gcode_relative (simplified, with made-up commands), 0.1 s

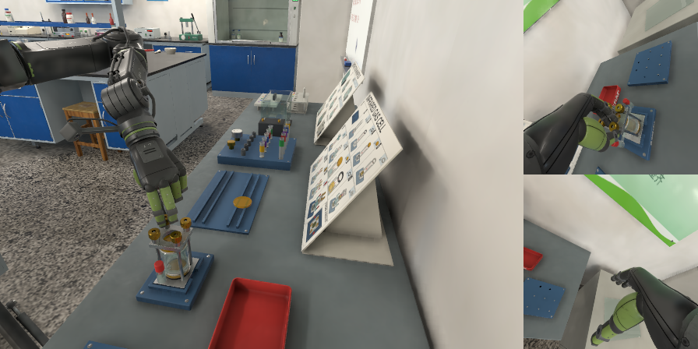R 502 -148 423, 0 0 -100, 100 0 0, 96, tips 15 -12 123, 21 106 124, 4 106 125, -13 107 122, -28 104 102. L 431 273 133, 12 5 -99, -86 50 -8, 11, tips 15 -34 124, 24 -60 125, 6 -60 125, -10 -43 55, -22 -42 51. Base. Camera 787 -55 467, -38 79 -48, 90 44 1

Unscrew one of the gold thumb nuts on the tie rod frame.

T2 G91 G1 X0.0 Y0.0 Z0.0 A0.0 B0.1 C8.1 S0.0
T2 M100 (thumb) -0.1 -1.0 -1.0
T2 M100 (index) -0.8 1.0 0.0
